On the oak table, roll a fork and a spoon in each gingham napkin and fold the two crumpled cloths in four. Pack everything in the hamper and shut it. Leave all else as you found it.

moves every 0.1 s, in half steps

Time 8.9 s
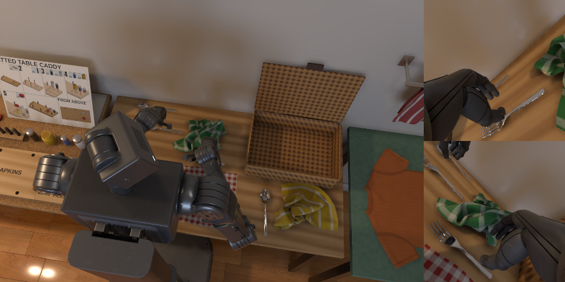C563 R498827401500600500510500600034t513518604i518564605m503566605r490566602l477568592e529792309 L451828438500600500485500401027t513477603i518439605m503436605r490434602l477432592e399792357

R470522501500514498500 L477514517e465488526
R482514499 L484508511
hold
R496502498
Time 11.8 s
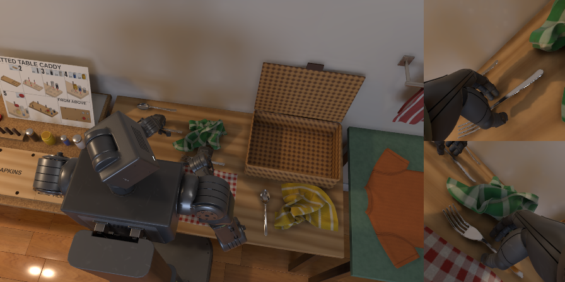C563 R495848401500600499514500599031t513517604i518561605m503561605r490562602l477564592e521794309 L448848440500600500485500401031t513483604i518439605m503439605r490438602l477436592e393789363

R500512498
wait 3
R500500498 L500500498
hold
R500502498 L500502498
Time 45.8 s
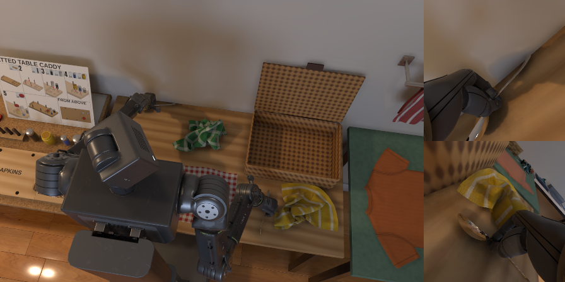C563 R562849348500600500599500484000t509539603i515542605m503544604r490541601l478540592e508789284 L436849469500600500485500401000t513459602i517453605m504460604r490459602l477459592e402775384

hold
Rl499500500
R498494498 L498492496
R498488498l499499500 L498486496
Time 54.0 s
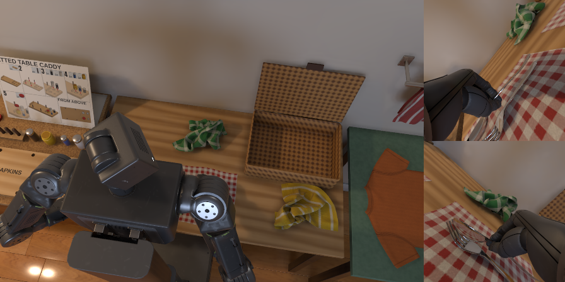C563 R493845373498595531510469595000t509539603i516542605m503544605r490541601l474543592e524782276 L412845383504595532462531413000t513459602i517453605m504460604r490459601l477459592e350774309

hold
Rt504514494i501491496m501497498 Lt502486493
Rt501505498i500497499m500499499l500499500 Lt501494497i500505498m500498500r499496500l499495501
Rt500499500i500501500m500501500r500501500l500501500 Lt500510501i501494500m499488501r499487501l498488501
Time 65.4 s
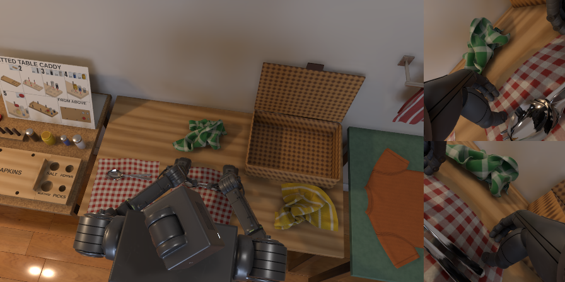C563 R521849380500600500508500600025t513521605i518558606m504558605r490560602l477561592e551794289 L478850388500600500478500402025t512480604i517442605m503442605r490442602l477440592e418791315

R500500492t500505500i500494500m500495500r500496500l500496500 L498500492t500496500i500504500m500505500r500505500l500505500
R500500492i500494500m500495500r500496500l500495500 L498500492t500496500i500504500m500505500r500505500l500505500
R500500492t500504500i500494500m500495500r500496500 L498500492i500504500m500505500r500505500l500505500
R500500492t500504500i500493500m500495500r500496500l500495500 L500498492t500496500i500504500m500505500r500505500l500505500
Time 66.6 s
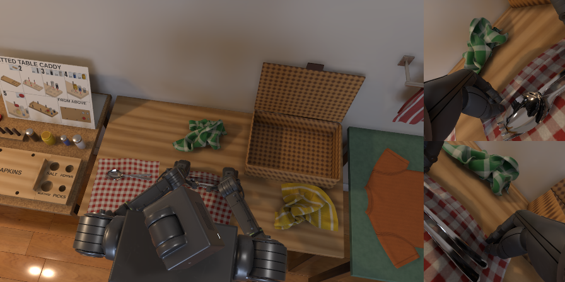C563 R520849378500600500508500600000t513532606i518543606m504542606r490546602l477543592e551794287 L478849385500600500478500402000t513468605i517455606m503459606r489460603l476458592e417792313

Rt500508498i499494498m500497499r500493500 Lt500493499i500506498
Rt501518493i498490496m500495497 Lt500492499i500506498m500503499l500501500
R500502498t503525489i497485494m500493496 Lt501487496i499507498m501505498
Rt503527488i497484493m501492496r500498500 Lt502478491i499511496m501507496
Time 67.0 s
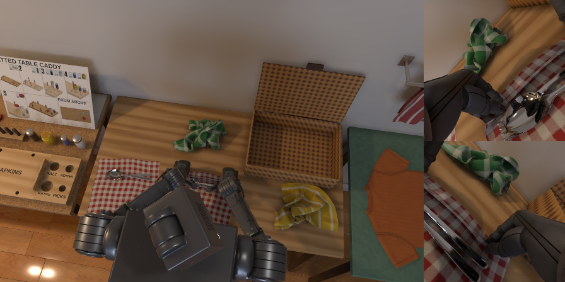C563 R520849378500600500508500600000t512534605i518543606m503540606r490539602l477540592e551794287 L478849385500600500478500402000t513468606i518456606m503460607r489462603l477460592e417792313

Rt503526488m501493496 Lt503472487i498515494m501509495
Rt503526488 Lm501508495
Ri496485493
hold
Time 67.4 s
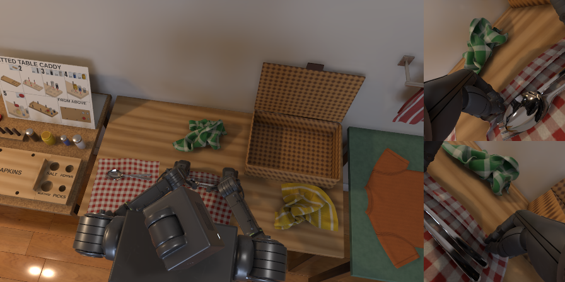C563 R520849377500600500508500600000t513535605i519542606m502539605r490538602l477540592e551794287 L478849385500600500478500402000t514468606i519457606m506461606r489462603l477460592e417792313

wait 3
R500496498 L500496498
R500490498 L498492498
R500484498 L498484496
R500478496 L498478494
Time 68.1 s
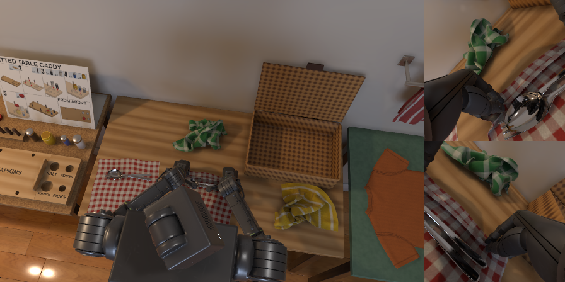C563 R520848377500600500508500600000t512535605i519543606m502539605r490538602l477540592e551794286 L478848385500600500478500402000t514468606i519457606m506461606r489462603l477460592e416792313

R500476494 L500476492
R500476492 L500476492
R500480490506500500500 L500480490506500498500
R500484490512500499500 L498482490512500497500
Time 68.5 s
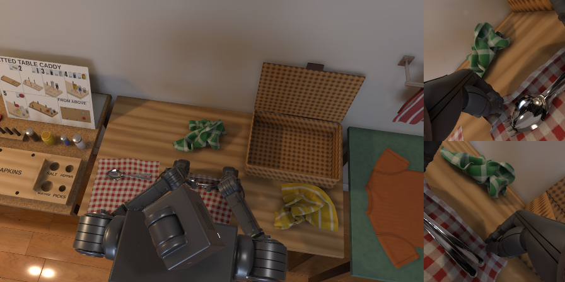C563 R520845376500600502508498600000t512535605i519543606m502539605r490538602l477540592e552794285 L478845384500600501478501402000t514468606i519457606m506461606r489462603l477460592e415791312

R499488488518500499500 L497486488518500495500e483500479
R497488486520500499500 L497486486520500495500
R497490484522500497500 L497488484520500495500
R497490484522500497500 L497490484522500495500
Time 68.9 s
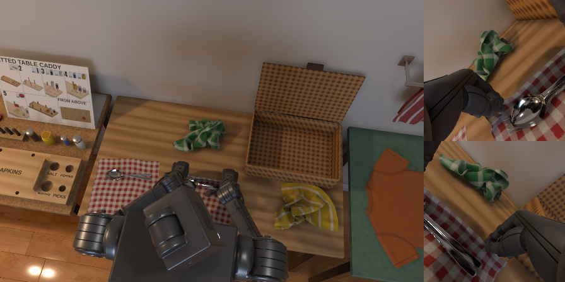C563 R520843375501599512508488599000t512535605i519543606m502539605r490538602l477540592e552795280 L477842382503599512478512403000t514468606i519457606m506461606r489462603l477460592e412792308

R497490484522500499500 L497490484522500495500
R499492484522500499500e502500466 L497490484522500495500
R499492486522500499500 L499490486520500495500
R499494486520498499500 L499492486520500495500
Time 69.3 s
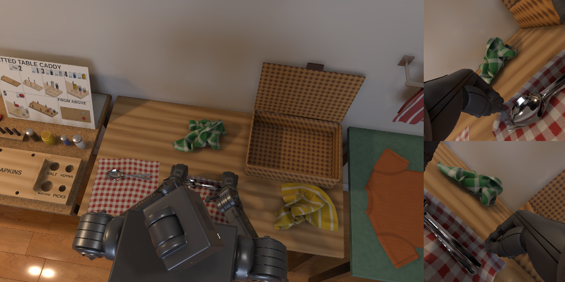C563 R520842373502597524508476597000t512535605i519543606m502539605r490538602l477540592e552795274 L477841380505597523479524405000t514468606i519457606m506461606r489462603l477460592e411792302

R497494488516498499500 L499494488516500497500
R498494490512500499500 L500494490514500497500
hold
R500498496504500500500
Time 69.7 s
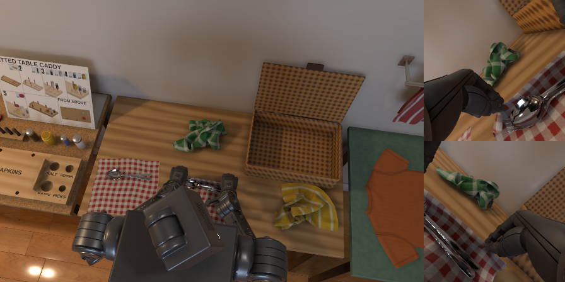C563 R520841372502595530508470595000t512535605i519543606m502539605r490538602l477540592e551795270 L477840379507595530479530407000t514468606i519457606m506461606r489462603l477460592e411793298

L500498498
hold
hold
hold
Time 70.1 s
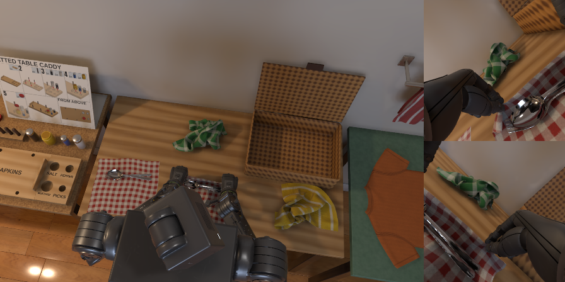C563 R520841372502595530507470595000t512535605i519543606m502539605r490538602l477540592e551795270 L477840379507595530479531407000t514468606i519457606m506461606r489462603l477460592e411793298

hold
hold
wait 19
R498498494504500500500 L498500492504500500500
R497500488508500500500 L497498488508500498500
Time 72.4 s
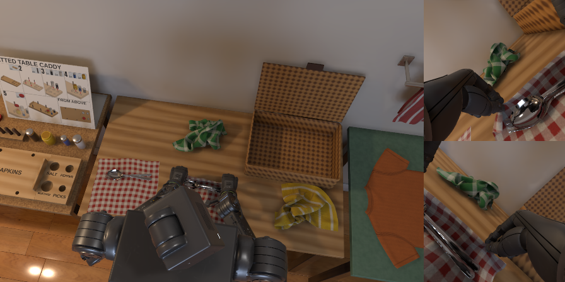C563 R520841372502595531507469595000t512535605i519543606m502539605r490538602l477540592e551795270 L477840379507595531479531407000t514468606i519457606m506461606r489462603l477460592e411793298

R497500482514500499500 L497498480514500497500
R497500476518500499500 L497498476516498497500
R497502474520500497500e480496459 L497498474518498497500
R497502472520500497500e482496461 L495500474520500495500
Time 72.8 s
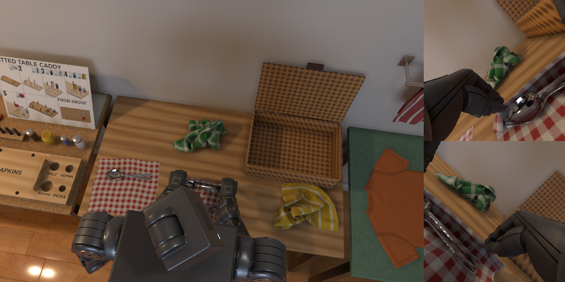C563 R519841369503592540507460591000t512535605i519543606m502539605r490538602l477540592e549794264 L477840376508592539480540410000t514468606i519457606m506461606r489462603l477460592e411793292

R497504474520500497500e484494463 L495500474520500495500
R497504474520500499500e484494465 L497502472520500495500t501471487
R497506474518500499500e487494469 L497502472518500497500
R497506474516500499500e489496472 L497504472516500497500
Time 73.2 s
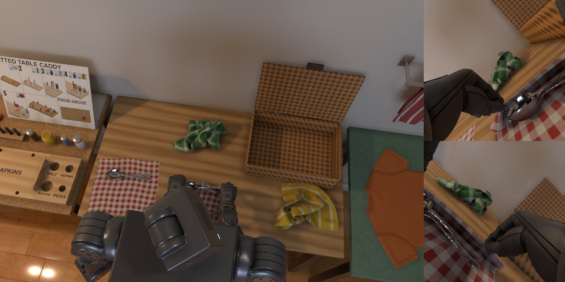C563 R519842365504587549507451587000t512535605i519543606m502539605r490538602l477540592e546793259 L476840372511587548481549415000t514467606i519457606m505464604r489462603l477460592e412793285

R497508476514500499500e495496478 L495506474514500497500
R497508476514500499500e499496482 L497506474514500497500
R497510476514500499500 L497508476514500497500
R497508476512500499500 L497508476512500497500
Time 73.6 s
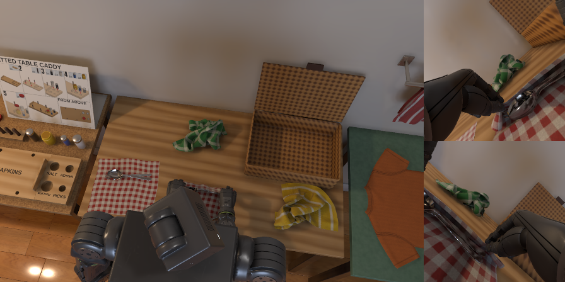C563 R518843362504583556507444583000t512535605i519543606m502539605r490538602l477540592e546793255 L475841368512583555482556419000t514467606i519457606m505464604r489462603l477460592e412792280

R497510478512500499500 L497508478512500497500
R497508480510500500500 L497506478510500498500
R497506484510500500500 L497504482508500498500
R497504488 L497504486506500498500
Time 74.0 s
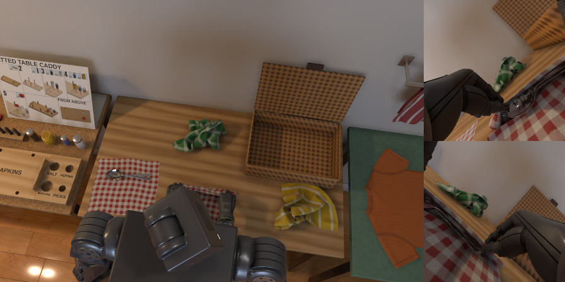C563 R518844359504580560506440579000t512535605i519543606m502539605r490538602l477540592e547792254 L475842365513580559483560422000t514467606i519457606m505464604r489462603l477460592e412792278

R498502492 L500502490
R500500496502500500500 L500502494
R500500498
hold
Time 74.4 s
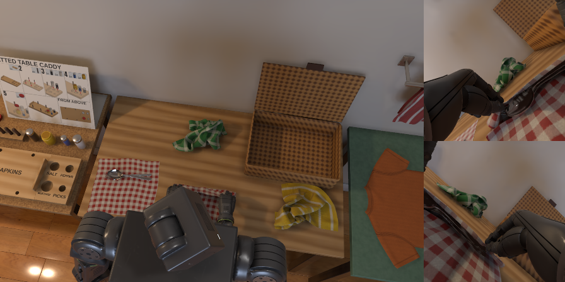C563 R518844358505579561506439579000t512535605i519543606m502539605r490538602l477540592e548792254 L475842365513579560483561423000t514467606i519457606m505464604r489462603l477460592e411791277

hold
hold
hold
hold
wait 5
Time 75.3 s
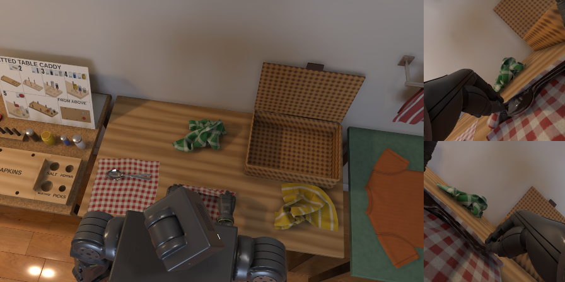C563 R518844358505579561506439579000t512535605i519543606m502539605r490538602l477540592e548792254 L475842365513579560483561423000t514467606i519457606m505464604r489462603l477460592e411791277

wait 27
R500500498498500500500 L500500498498500500500
R500502496496500500500 L500500498496500502500
R500502494492500500500 L500500496492500502500
R498502494490500500500 L500500496490500502500
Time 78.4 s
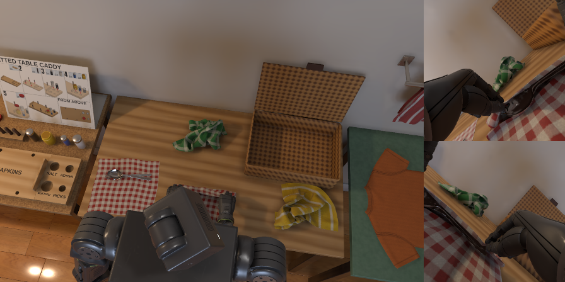C563 R518845358504581559507441580000t512535605i519543606m502539605r490538602l477540592e547792254 L475842364513581558483559421000t514467606i519457606m505464604r489462603l477460592e411791277

R500502494488500501500 L498502496488500503500
R498504492488500501500 L498502496488500503500
R500502492488500501500e502498496 L500502494488500503500
R498502494488500501500e510500502 L500502494490500502500
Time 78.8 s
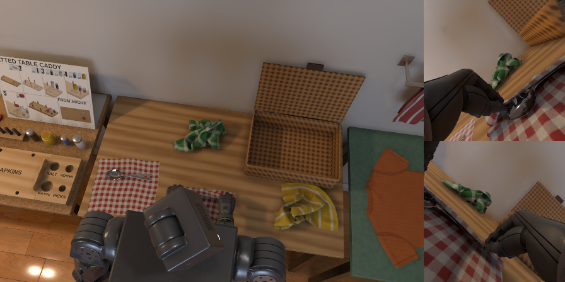C563 R517845357504584554507446584000t512535605i519543606m502539605r490538602l477540592e546792252 L475843364512585552482553417000t514467606i519457606m505464604r489462603l477460592e412791276

R500502494490500500500 L500500496490500502500
R500502496492500500500
L500500498
hold
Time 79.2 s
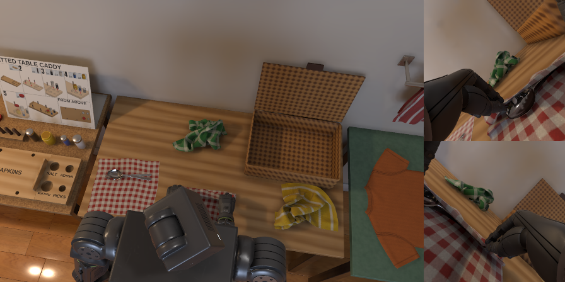C563 R517846356504587550507450586000t512535605i519543606m502539605r490538602l477540592e547792252 L475843363511586549482550416000t514467606i519457606m505464604r489462603l477460592e411791276

L500500498498500500500
hold
hold
hold
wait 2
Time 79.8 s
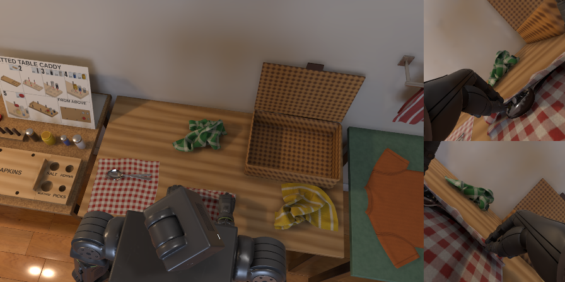C563 R517846356504587550507450586000t512535605i519543606m502539605r490538602l477540592e547792252 L475843363511587548482550415000t514467606i519457606m505464604r489462603l477460592e411791276

R500498496494500500500 L498498498496500502500
R500498494490500500500t503520492i498488495m502497498r500502500l499502500 L498496494492500502500t501477490i498511495m499501498r500497500l499498500
R500496492486500501500t501505497i499500499m501505500r500507500l497509501 L498496492488500503500t500492496i498500499m498491501r499491501l499492501
R500496492486500501500t500491499i498508499m501516501r499515500l500514500 L500496490484500503500t499507499i499491500m499485502r500484500l499484500
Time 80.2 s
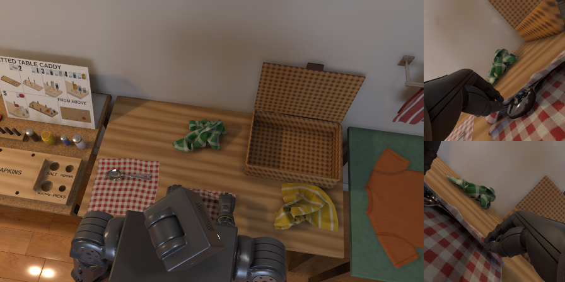C563 R517845355504589545507454589000t513536604i521544606m503542605r490542602l476545593e548792252 L474843362510589545481546413000t514465605i519454606m504461604r489457603l476456592e411791276

R498494492484500501500t499486500i497513500m501513500r500516500l500514500 L500496492484500503500t499512499i499488500m499484502r500488500l500485500
R498494490484500501500t500484500i498515499m501513499r500511500 L500494492484500503500t499515500i499487499m500488501r501493499l501491500
R498496490484500503500t500491500i499509500m500505499r500506500l501505499 L500494492484500503500t499508500i499493499m500492500r500494499l501495500
R498496492486500503500t500497500i499503500l500503499 L500494492486502505500i499499499
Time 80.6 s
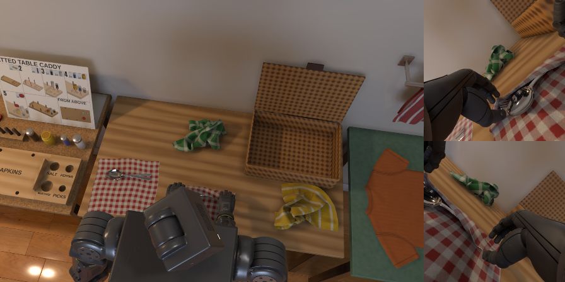C563 R517845354503593538508462592023t512521604i518558605m504556605r489556602l477556592e550791253 L474842361508593537481538409021t512478604i517442605m504445605r489445602l477443592e409791278

R500498494490500500500t500501500i500499500 L500496492490502502500r500497500
R500498496494500500500 L500498496
R500498498t500501500m500500501
hold
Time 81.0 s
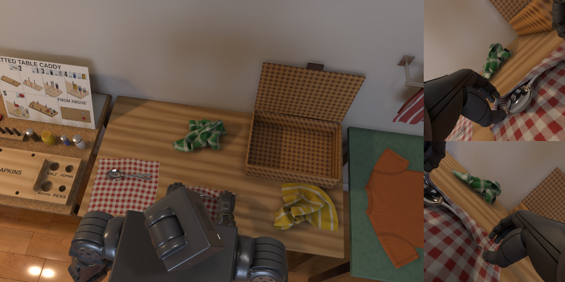C563 R517845353503594534508466594021t512523604i518557605m503557605r489557602l477558591e551791254 L474842360508594534479534408022t512478604i517444605m504444605r490444602l477442592e408791279

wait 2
R500500494496500500500 L500500494496500500500
R497500488494500500500 L497500488494500502500
R497498480490500500500 L497498480490500502500
R497498474488500501500 L497498474488500503500
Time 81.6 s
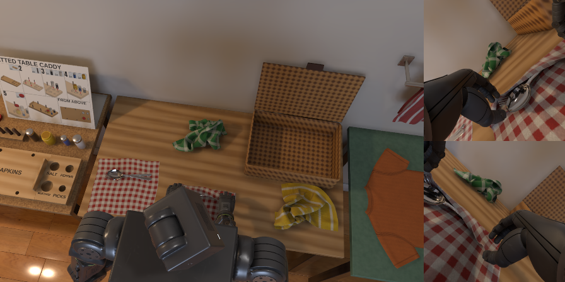C563 R517845351503595532508468595021t512522604i518557605m503556606r489557602l477558591e552791253 L474842359507595531479532407022t512478604i517444605m504444605r490444602l477442592e407790279

R497496472486500501500 L497496472488500503500
R497494470486500501500 L499496472486500503500
R495488472486500501500 L497492472486500503500
R495484474486498501500 L497490474488500503500
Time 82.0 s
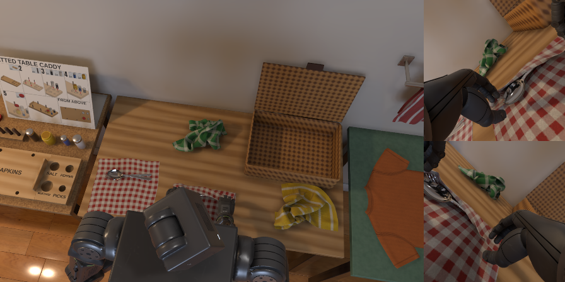C563 R516844347502597524508476597021t512522604i518557605m503556606r489557602l477558591e554790252 L473842354506597524479525405022t512478604i517444605m504444605r490444602l477442592e406790278

R495480476488498501500 L497486474488500503500
R497478478488500501500 L497484476488500503500
R497478478490500502500 L497482476488500503500
R497476480490500502500 L497482478490500502500
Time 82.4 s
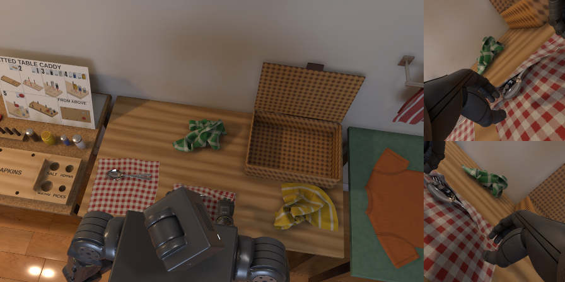C563 R515841343502598518508482598021t512522604i518557605m503556606r489557602l477558591e555790251 L473839350504598518479518404022t512478604i517444605m504444605r490444602l477442592e404789277

R497476480490500500500 L497482476490500502500
R497476480490500500500 L497482478490500502500
R497478480490500500500 L497482478490500502500
R497480482490500500500 L495484480490500502500
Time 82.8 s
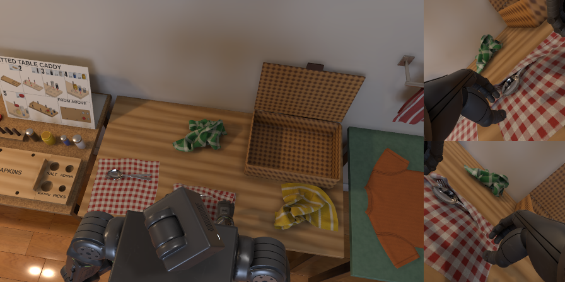C563 R515837340501599513508487599021t512522604i518557605m503556606r489557602l477558591e556789249 L472837346503599512479513403022t512478604i517444605m504444605r490444602l477442592e403788276

R497484484492500500500 L497486484492500502500
R497488488494500500500 L497490488494500502500
R500492492 L500492492
hold
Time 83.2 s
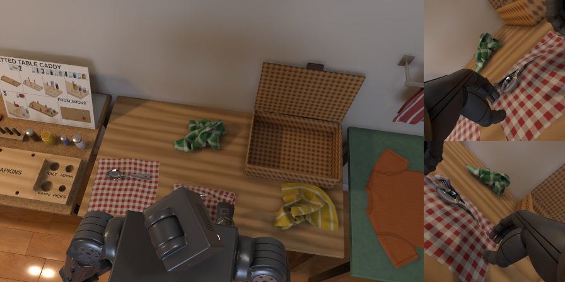C563 R514835337501600509508491599021t512522604i518557605m503556606r489557602l477558591e557789249 L472835344502600509478509403022t512478604i517444605m504444605r490444602l477442592e403788275

hold
L500500498
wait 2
R498504496498500500500t500498500i500501500m500502499r500502500l500502500 L500506496498500500500t500501500i500498500m500498500r500498500l500498499
R498512494496500500500 L498510492496500500500
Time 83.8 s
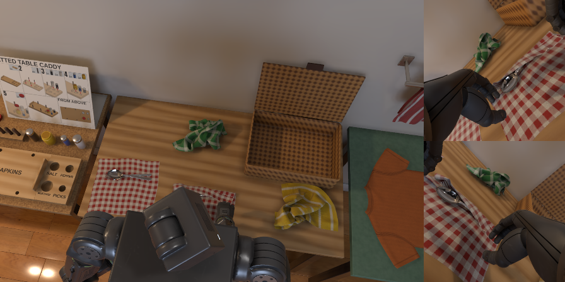C563 R515835337501600509508491599022t512522604i518557605m503557605r489557602l477558591e557788249 L472835343502600508478508403022t512478604i517444605m504444605r490443602l477442592e403788275

R497518488494500500500m500501500 L497518486494500500500
R499524486494500500500 L497522480494500502500l500499500
R497526484492500500500 L497526478492500502500
R497530482492500500500 L497528476492500502500
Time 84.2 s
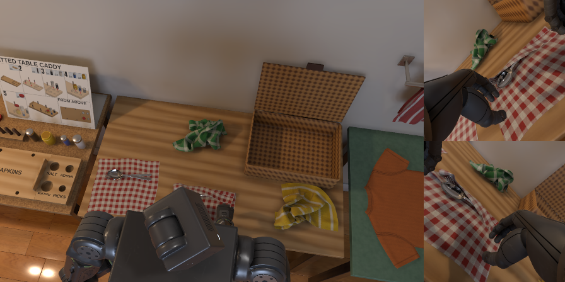C563 R514838335500600505508495600024t512521604i518558605m503558605r489558602l477560591e556788248 L471838341501600505478505402024t512479604i517442605m504442605r490442602l477440591e403788274

R497530484492500500500 L497528478492500500500
R497530484492500500500 L497530478492500500500
R499532488 L497532482
R500532492e502500506 L499534486496500502500
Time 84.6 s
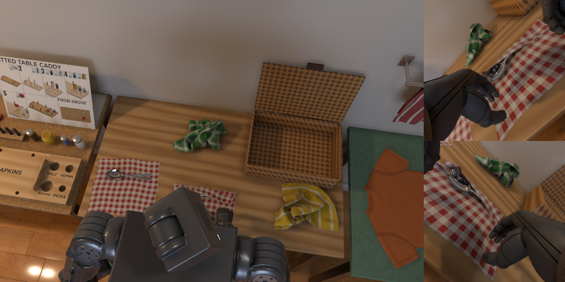C563 R514843333500600501508499600024t512521604i518558605m503558605r489558602l477560591e556788248 L471843337501600501478501402024t512479604i517442605m504442605r490442602l477440591e403787273

R500532496498500500500 L500534492
R500530498 L500530496
R500526500 L500526500
R500520500 L500520500
